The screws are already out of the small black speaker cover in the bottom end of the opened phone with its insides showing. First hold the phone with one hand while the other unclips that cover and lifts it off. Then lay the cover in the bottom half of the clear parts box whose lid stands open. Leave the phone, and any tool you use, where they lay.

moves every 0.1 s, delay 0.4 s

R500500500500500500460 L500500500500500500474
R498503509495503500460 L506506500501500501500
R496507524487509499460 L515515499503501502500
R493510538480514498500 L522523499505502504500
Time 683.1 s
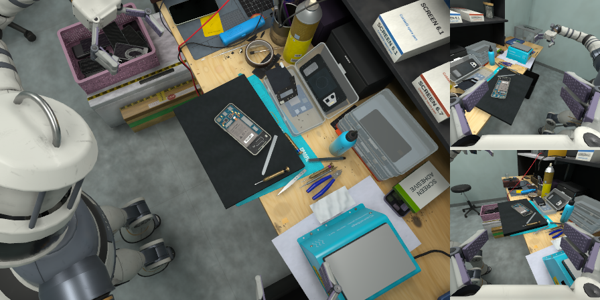C575 R535678232485537592599501516120e488662141 L457655341569532436438482424120e360668362

R492512546477518497500 L526527499505502505500
R491512549476519497460e527464528 L528530499506501505500
R490512549475520497460e533453544 L529532499506501504500
R490514549475520498466e534445562 L529533499506501504500
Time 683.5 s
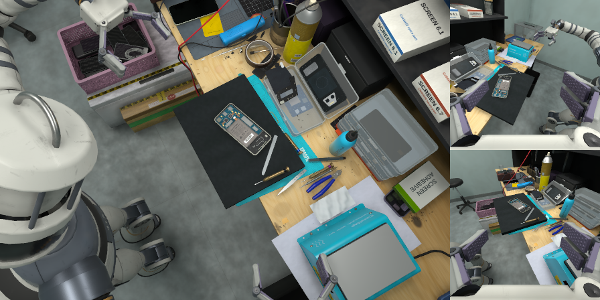C575 R532681243497556583600502502100e490659143 L464662340566538436437483425095e363666364

R490515550476520498500e529442579 L528535499506501505500
R490518549479520503500 L526536499506501505500
R489519548482521509500 L525536500506501504500
R489521548485522513500 L524537500506501503500
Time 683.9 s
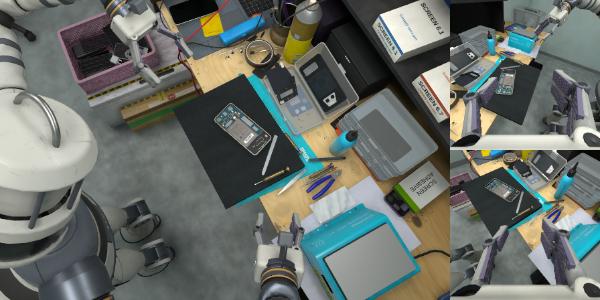C575 R528687263519581556597495476036e503640161 L476675340562547437435485425094e373661369

R489523548486522514500 L523538499505500503500
R488524548487523515500 L523538499505500503500
R488524548487523515500 L522535499505500503500
R489522544488520513500 L519532499505501503500
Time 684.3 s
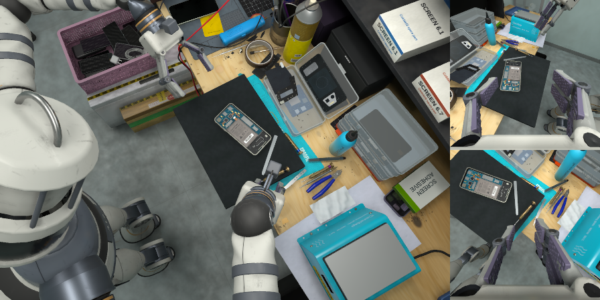C575 R524695283519594527586497449036e509625197 L486690339557555439434486426094e384658371

R489520538490517511500 L517529500504501503500
R492513525494512507500 L512520500503500502500
R496506511
R499501502500501500500
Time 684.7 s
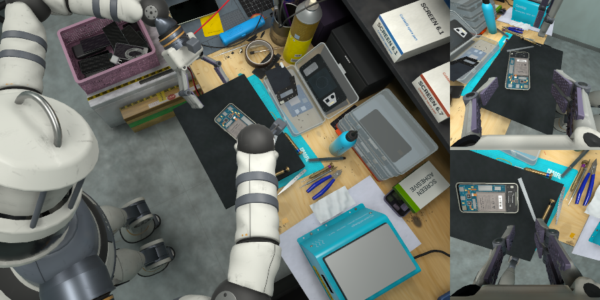C575 R519704301504600504568500426036e506633230 L495704339553562442434488426094e396658372

hold
hold
L506509495
R500500500 L512518490500500501500
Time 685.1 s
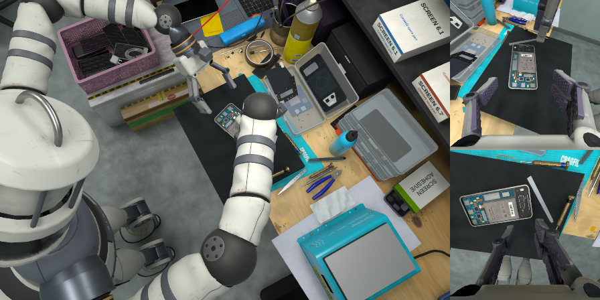C575 R518707305500600500562500421036e503638240 L497707339553563443434488426094e400658372

L515522488
L514520489501500501500
L510516490501500500500
R500500500 L507512492
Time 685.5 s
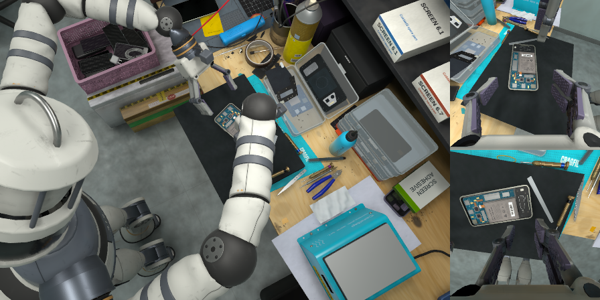C575 R518707305500600500562500421036e503638240 L500712336552564443434488426094e404659372

L506511493
L506509494
L504506496
hold
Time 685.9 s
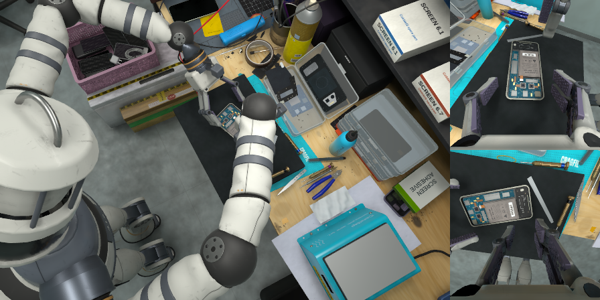C575 R518707305500600500562500421036e503638240 L504719333552564443434488426094e410661372

hold
L500499500500500500468
hold
hold
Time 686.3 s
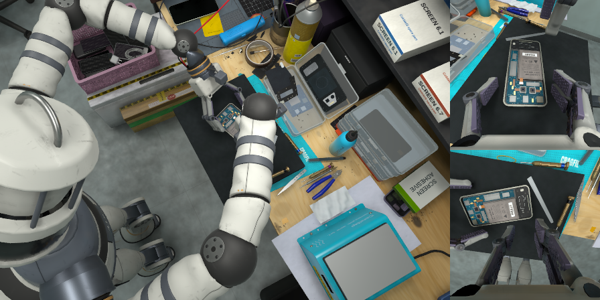C575 R518707305500600500562500421036e503638240 L506721331552564443434488426094e412662371

hold
hold
hold
hold
hold
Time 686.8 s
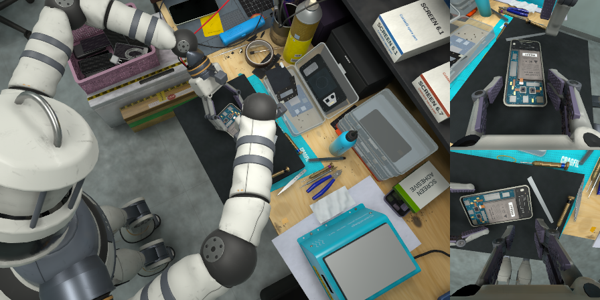C575 R518707305500600500562500421036e503638240 L506720331552564443434488426073e412662371

L495500496500503500500
R500501500 L490499491500506500500
R502506501 L486499487500508500500
R503512501 L485499485500509500500
R504514502500499500500 L487500487500508500500
R503513502 L489501490500507500500
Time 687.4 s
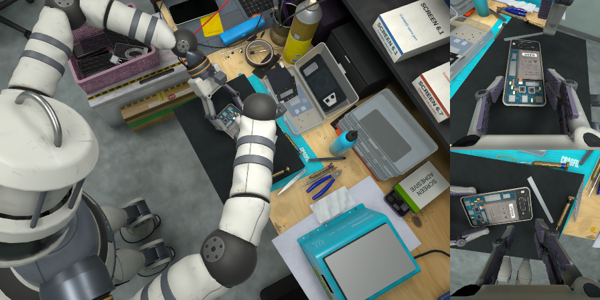C575 R518707305500600500562500421036e503638240 L503720329548564441430488430073e412662371

R502508501 L493501495
hold
hold
hold
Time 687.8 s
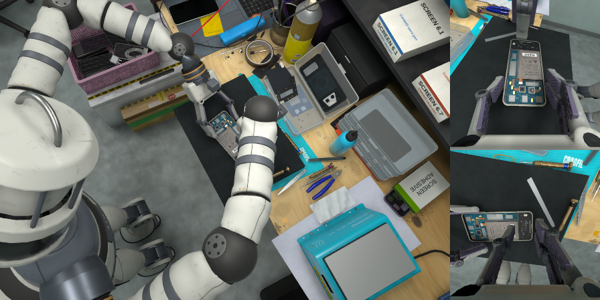C575 R519712306500600500563500422036e504642242 L498720324543564437424488436073e410662372

R501508499
R501516498
R501517498501501500500
R500513499
R500509499
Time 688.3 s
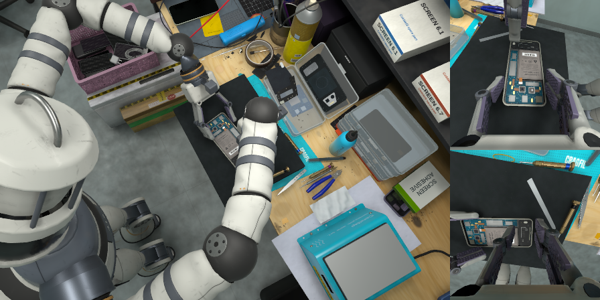C575 R520714306500600500563500422036e504643242 L498720324542564436423488437073e410662372

R500507500
R500505500
R500504500
hold
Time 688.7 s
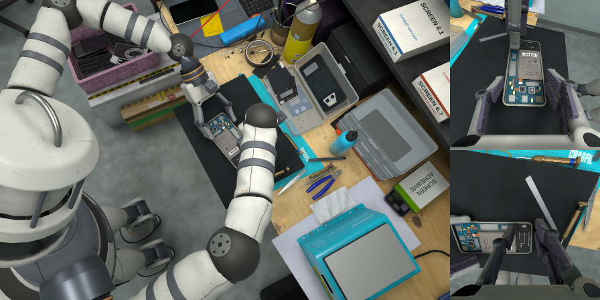C575 R520719305500600501562501421036e505645241 L498720324542565436423488437073e410662372

R500501500
hold
hold
R501501499
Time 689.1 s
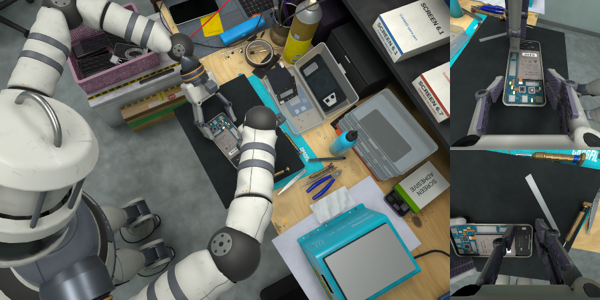C575 R520721305500600501562501421036e506646241 L498721324542565436423488437073e410662372

R501501498
R502501497
R503500496
R503499497
R503498498
R502497498
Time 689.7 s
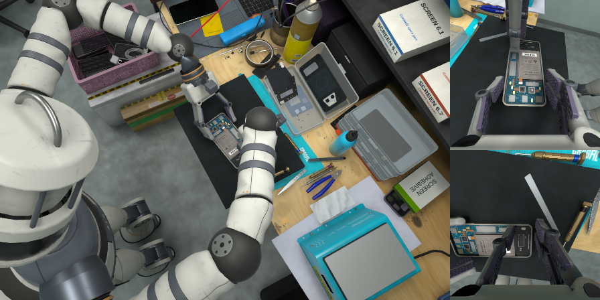C575 R520721305500600501562501421037e506646241 L498721324542564436423488437073e410662372

R502497499499500499494
R500497502497500497500
R497497505495500496500
R496497505493500495500
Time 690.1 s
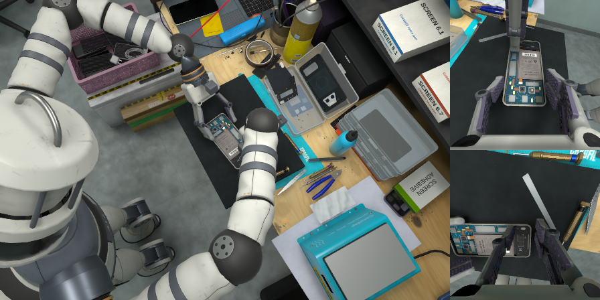C575 R520721304500600501562501422037e506645240 L498720324542564436423488438073e410662372

R498498503493500495500
R500499500
L500500500
R501500499
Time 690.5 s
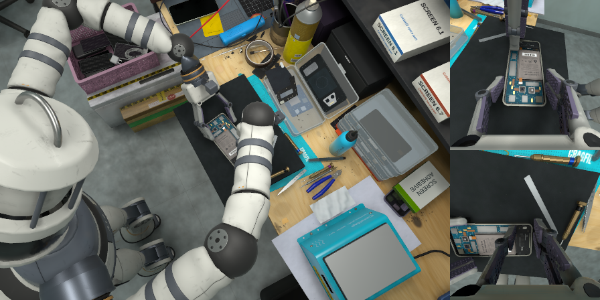C575 R520719306505600494562492422031e503645245 L498720324542564436423488437073e410662372

hold
hold
R500502499
R500503499499500500500
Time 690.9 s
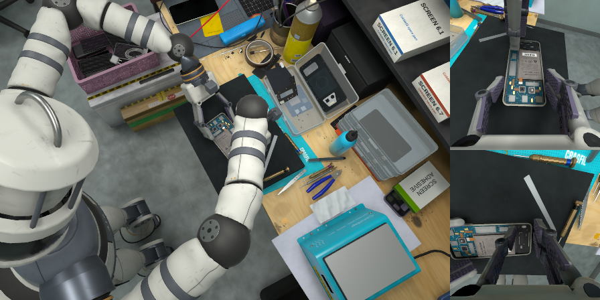C575 R520719306507599492562489422031e501645246 L498720324542564436423488437073e410662372

R499504500
R499504500
R500504500
hold
hold
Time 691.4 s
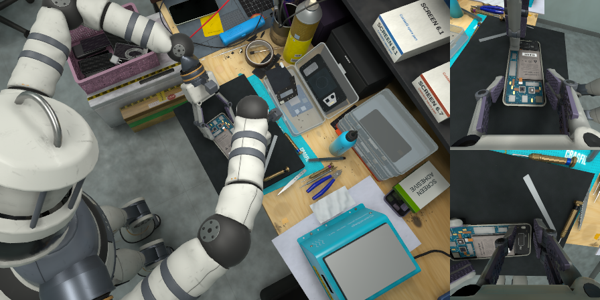C575 R520720306507599491562489422031e501646247 L498720324542565436423488437073e410662372

hold
R500502499500500499488
hold
hold
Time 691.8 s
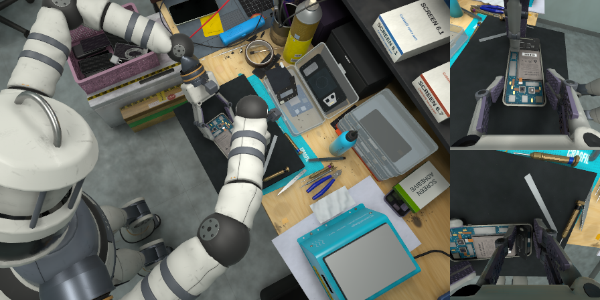C575 R520721306507599491562489422031e501646247 L498721324542565436423488437073e410662372

hold
R501502499
R502503498499500500497
hold
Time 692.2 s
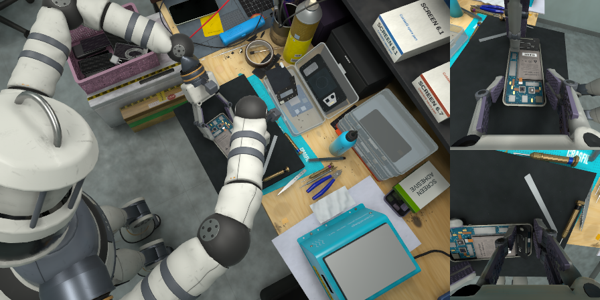C575 R519721306507599492562489422023e501646247 L498721324542565436423488437073e410662372

hold
R501501499
R499500502
R498499503501501500491
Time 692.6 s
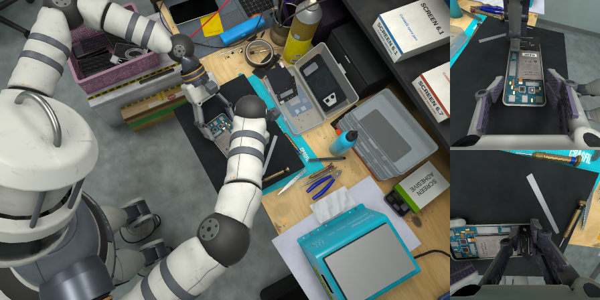C575 R519721306507599492562489422018e501646247 L498721324542564436423488438073e411663372

R498498503504500503491
R500497501505500504495 L499500501500500500500
R499497501506500504500
R498498503505500503500
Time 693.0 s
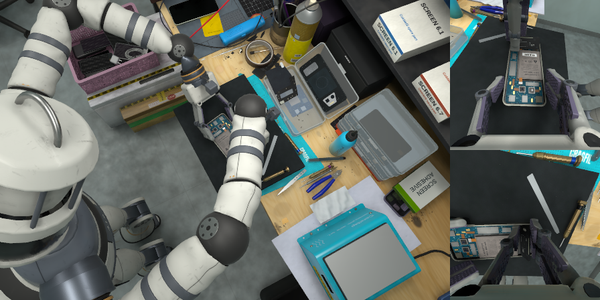C575 R518720307506599492562490422010e501646248 L498720324542564436423488438073e410663372

R497497503
R498498503
R499499501
hold
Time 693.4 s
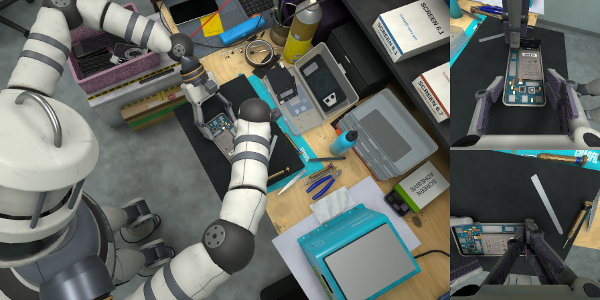C575 R518719308501600500562499422001e504645244 L498720324542564436423488438073e410663372

hold
hold
R500490500
R501481500
R504476503500495498500
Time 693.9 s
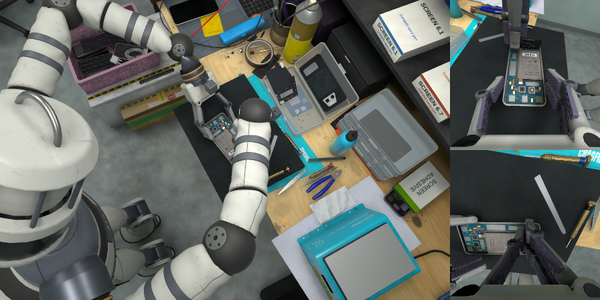C575 R517719308501600500562499422001e503645244 L498720324542564436423488438073e410663372

R508478507499489494500
R514485512499481489500
R518492516499475484500
R521497517498471482500
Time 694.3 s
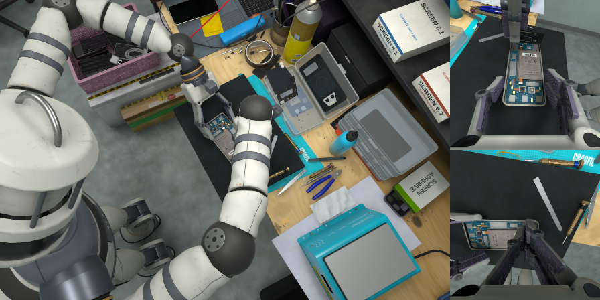C575 R518713308502600500564499423001e503643244 L498720324542564436423488438073e410663372

R522497519498470482500
R521498519499470482500
R522500519499470481500
R521502519499470481500
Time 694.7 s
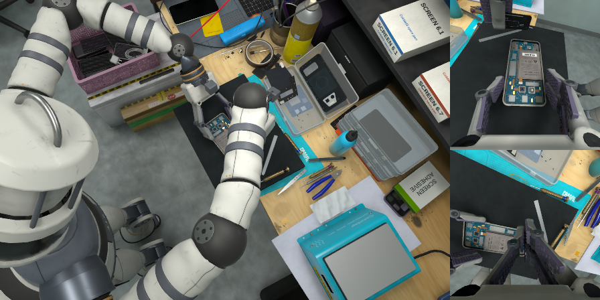C575 R525708314521598502584483448001e499641248 L498720324542564436423488438073e410663372

R521503519499470482500
R521505519499470482500
R522507519500469482500e504501497
R521509520500469482500e505504496
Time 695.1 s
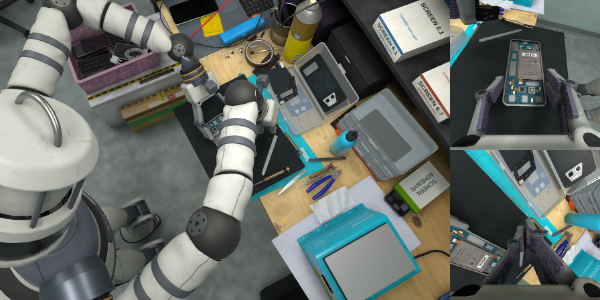C575 R535708323544589515590457491001e497642250 L498720324542564436423488438073e410663372

R521509519499470482500
R519510519499470482500
R517509517500473484500
R511506511500482490500
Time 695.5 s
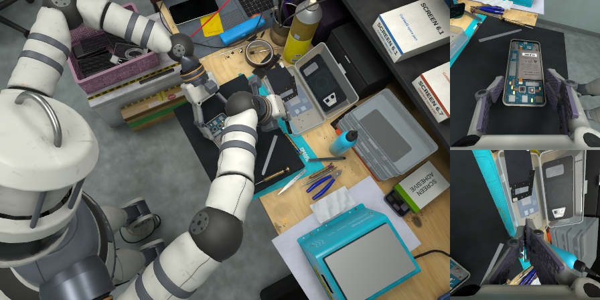C575 R543711331554577535572437527001e499643249 L498720324542564436423488438073e410662372

hold
hold
hold
R504510503501500500500
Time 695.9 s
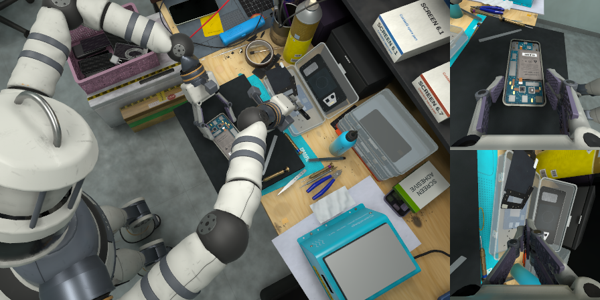C575 R549714337554568551549426547001e501648248 L498720324542564436423488438073e410662372

R508519506
R508522507501500500500
R506518506
R504514504
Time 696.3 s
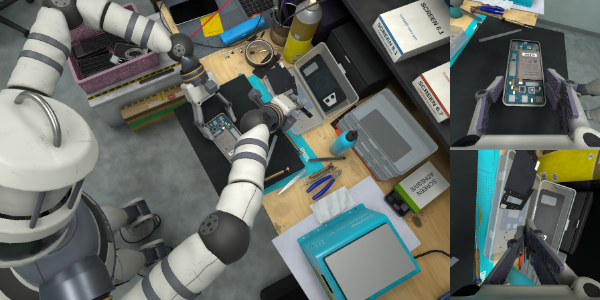C575 R550715337553567552548426547001e501650248 L498720324542564436423488438073e410662372

R503511503500500500508
hold
R500502501
hold
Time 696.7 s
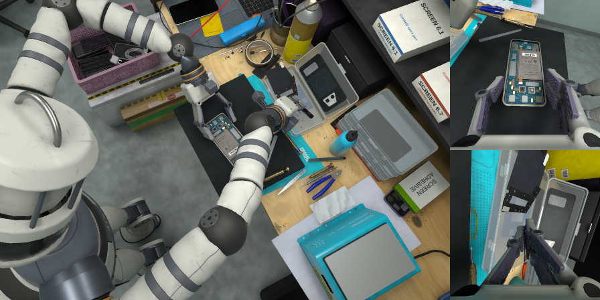C575 R552722340553567552548425546001e500658251 L498720324542564436423488438073e410662372

hold
hold
hold
R499497499500500500506
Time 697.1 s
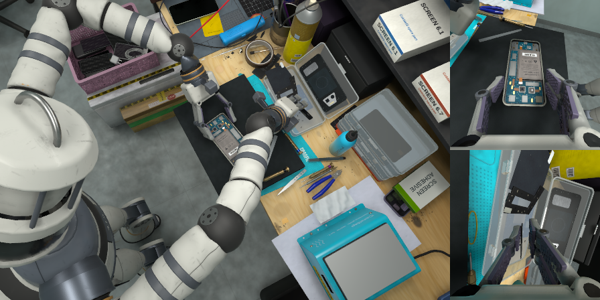C575 R553724340553567552548425546014e500660252 L498720324542564436423488438073e410662372

R498494498
R497492496
R495491495500500500510
R494489494
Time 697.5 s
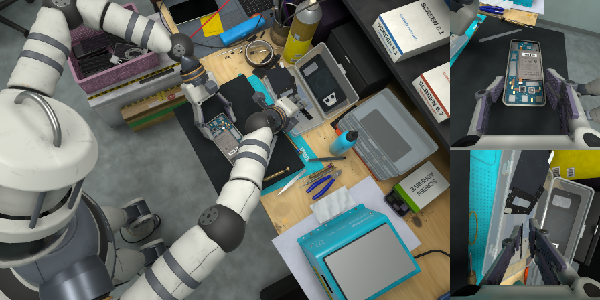C575 R552723340553567552548425546014e500660251 L498720324542564436423488438073e410662372

R493486493
R490479490
R486472485500500500540
R478472474500500500540
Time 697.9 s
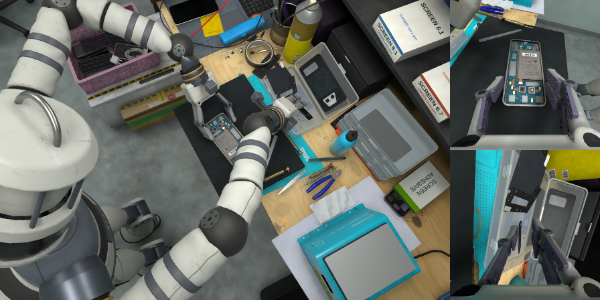C575 R551720338553566552548425546024e501654249 L498720324542564436423488438073e410662372

R471477464499500501535
R468481458499500501500
R468483458
R471485462
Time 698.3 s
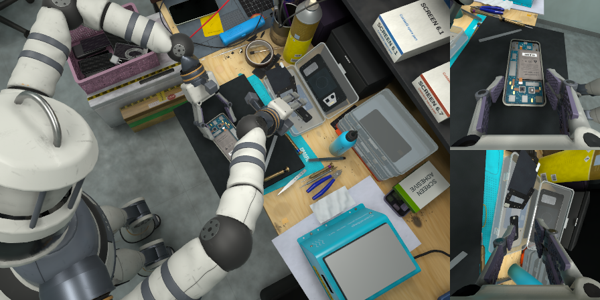C575 R545710332554566553547425546059e502640243 L498720324542564436423488438073e410662372

R477489470
R487494483
hold
hold
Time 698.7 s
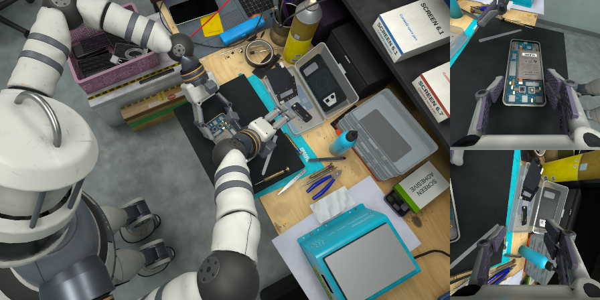C575 R532702315554566553547425546070e503626229 L498720324542564436423488438073e410663372

R500501500
hold
L503500503500498500500
L508499507500495500500
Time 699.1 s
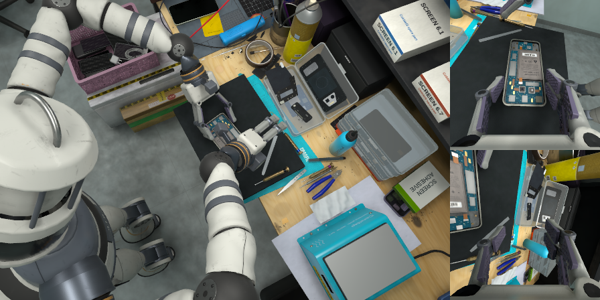C575 R529700310553566552548425546070e502623225 L498720324542564436423488438073e410663372

L512499511500492500500
L515499514500491500500
L514500514500491500500
L512501512500492499500
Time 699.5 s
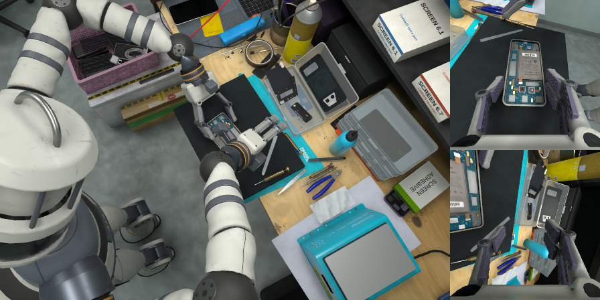C575 R529700310553567552548425546070e502623225 L499720325544564437425488435073e410662372

L508501509500494499523
hold
hold
hold
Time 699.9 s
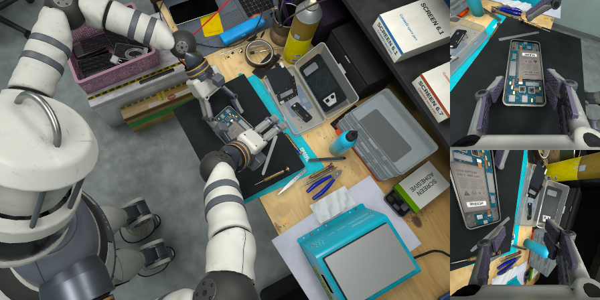C575 R529700310553567552548425546070e502623225 L504720330551564443433488427073e411662371

hold
hold
hold
hold
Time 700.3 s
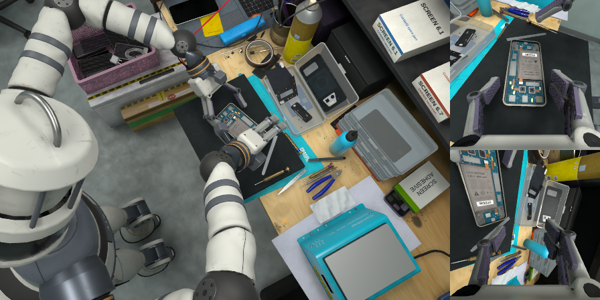C575 R529701310553567552548425546070e502623225 L505721331553564444435488425096e411662371

L495493505
L489485512
L485474517
L484467518
L485466517
L487471514
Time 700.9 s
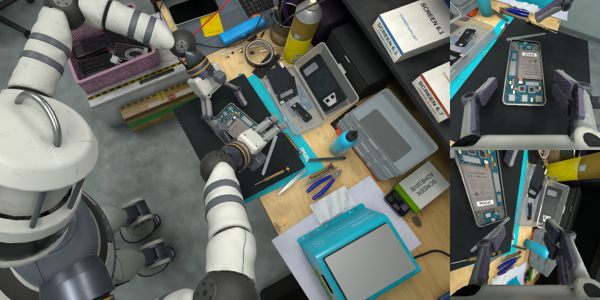C575 R529701310553567552548425546070e502623225 L503718334553564444435488425096e408661372

L492483508
L497493503500500501500
hold
hold
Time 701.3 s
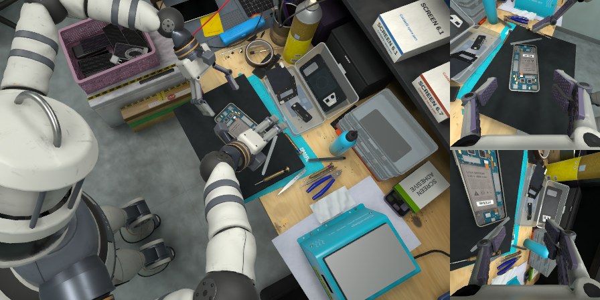C575 R529700310553567552548425546070e502623225 L497706340553564444435488425096e400658372

hold
hold
hold
hold
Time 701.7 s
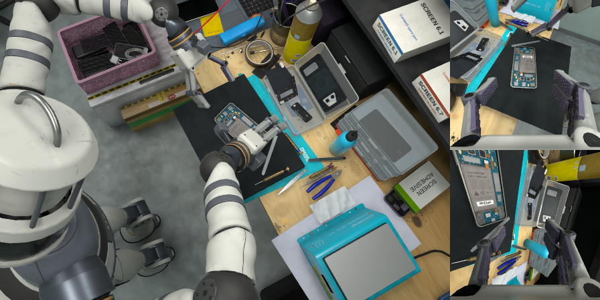C575 R529701310553567552548425546070e502623225 L496703341553564444435488425096e399657372

hold
hold
hold
hold
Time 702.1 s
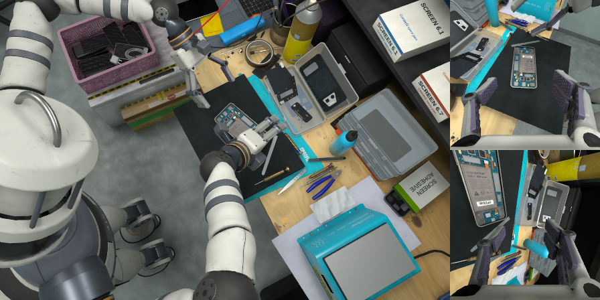C575 R529701310553567552548425546070e502623225 L496703341552564444435488425096e399657372

hold
hold
hold
hold
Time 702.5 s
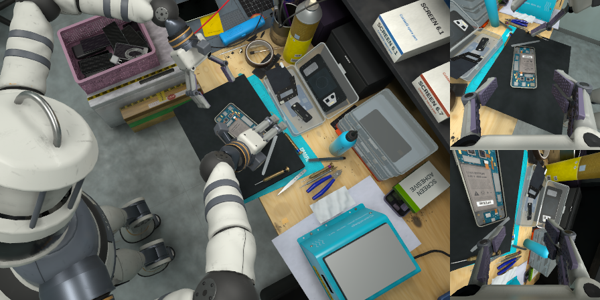C575 R529701310553567552548425546070e502623225 L496703341552564444435488425096e399657372

done
